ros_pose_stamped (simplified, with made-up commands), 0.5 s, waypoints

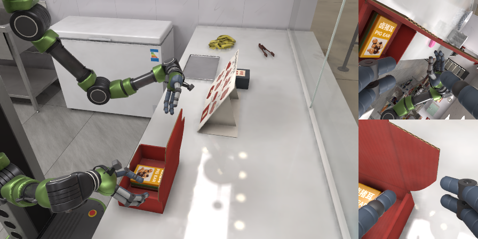R 635 -192 987, 73 39 -56, 46 -89 -1, 50, tips 0 -34 145, 12 33 147, -12 33 147. L 646 162 1051, 10 -87 -48, 46 -39 80, 50, tips 0 34 145, 12 -33 146, -12 -33 146. Base. Camera 887 -710 1661, -19 78 -60, 97 23 -1
right_pose: {position: {x: 0.6353, y: -0.1917, z: 0.9868}, orientation: {x: -0.858, y: -0.205, z: -0.455, w: 0.117}}
right_gripper: {position: 0.0500}
right_thumb: {thumb_x: 0.0000, thumb_y: -0.0341, thumb_z: 0.1454}
right_index: {index_x: 0.0115, index_y: 0.0329, index_z: 0.1466}
right_middle: {middle_x: -0.0115, middle_y: 0.0330, middle_z: 0.1469}
left_pose: {position: {x: 0.6462, y: 0.1621, z: 1.0512}, orientation: {x: 0.829, y: 0.229, z: -0.077, w: 0.504}}
left_gripper: {position: 0.0500}
left_thumb: {thumb_x: 0.0000, thumb_y: 0.0340, thumb_z: 0.1453}
left_index: {index_x: 0.0115, index_y: -0.0331, index_z: 0.1464}
left_middle: {middle_x: -0.0115, middle_y: -0.0331, middle_z: 0.1465}
base: {forward: 0.0000, left: 0.0000, turn_left: 0.000}

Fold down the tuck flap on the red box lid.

right_pose: {position: {x: 0.6460, y: -0.1870, z: 0.9907}, orientation: {x: -0.837, y: -0.229, z: -0.480, w: 0.129}}
right_gripper: {position: 0.0499}
right_thumb: {thumb_x: 0.0000, thumb_y: -0.0344, thumb_z: 0.1454}
right_index: {index_x: 0.0115, index_y: 0.0328, index_z: 0.1467}
right_middle: {middle_x: -0.0115, middle_y: 0.0325, middle_z: 0.1464}
left_pose: {position: {x: 0.6721, y: 0.1626, z: 1.0675}, orientation: {x: 0.719, y: 0.380, z: -0.212, w: 0.542}}
left_thumb: {thumb_x: 0.0000, thumb_y: 0.0341, thumb_z: 0.1453}
left_index: {index_x: 0.0115, index_y: -0.0329, index_z: 0.1464}
left_middle: {middle_x: -0.0115, middle_y: -0.0327, middle_z: 0.1464}
base: {forward: 0.0000, left: 0.0001, turn_left: 0.000}
